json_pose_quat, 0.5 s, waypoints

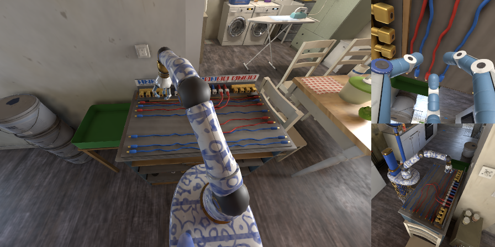R 630 247 139, 8 20 -98, -97 24 -3, 35, tips 0 -25 146, 22 13 147, -22 14 146. Base. Head -4 53. Camera 14 146 652, 60 -4 -80, -7 -100 0
{"arm": {"position": [0.630, 0.247, 0.139], "rotation": [0.095, -0.613, 0.783, 0.053], "gripper": 0.035, "thumb": [0.000, -0.025, 0.146], "index": [0.022, 0.013, 0.147], "middle": [-0.022, 0.014, 0.146]}, "base": [0.000, 0.000, 0.000], "head": [-0.070, 0.925]}

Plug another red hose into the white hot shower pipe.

{"arm": {"position": [0.620, 0.319, 0.141], "rotation": [0.086, -0.752, 0.649, 0.074], "index": [0.021, 0.012, 0.146], "middle": [-0.021, 0.014, 0.146]}}
